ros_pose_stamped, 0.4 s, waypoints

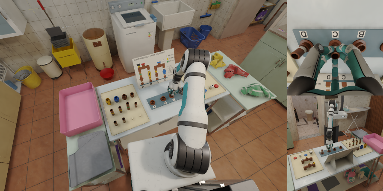R 608 -224 70, -2 -1 -100, 69 72 -3, 21, tips 0 -17 146, 17 -5 147, 11 15 147, -11 15 147, -17 -5 147. Base. Camera 14 171 978, 56 -12 -82, -20 -98 0
pose: {position: {x: 0.6082, y: -0.2239, z: 0.0699}, orientation: {x: -0.371, y: -0.929, z: 0.011, w: 0.007}}
gripper: {position: 0.0207}
thumb: {thumb_x: 0.0000, thumb_y: -0.0175, thumb_z: 0.1462}
index: {index_x: 0.0171, index_y: -0.0052, index_z: 0.1467}
middle: {middle_x: 0.0109, middle_y: 0.0150, middle_z: 0.1469}
ring: {ring_x: -0.0112, ring_y: 0.0153, ring_z: 0.1467}
little: {little_x: -0.0168, little_y: -0.0055, little_z: 0.1472}
base: {forward: 0.0000, left: 0.0000, turn_left: 0.000}

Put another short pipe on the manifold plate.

pose: {position: {x: 0.6076, y: -0.2235, z: 0.0734}, orientation: {x: -0.371, y: -0.929, z: 0.010, w: 0.007}}
gripper: {position: 0.0236}
thumb: {thumb_x: 0.0000, thumb_y: -0.0190, thumb_z: 0.1454}
index: {index_x: 0.0193, index_y: -0.0063, index_z: 0.1458}
middle: {middle_x: 0.0115, middle_y: 0.0157, middle_z: 0.1463}
ring: {ring_x: -0.0118, ring_y: 0.0174, ring_z: 0.1459}
little: {little_x: -0.0189, little_y: -0.0057, little_z: 0.1462}
base: {forward: -0.0002, left: -0.0002, turn_left: 0.000}
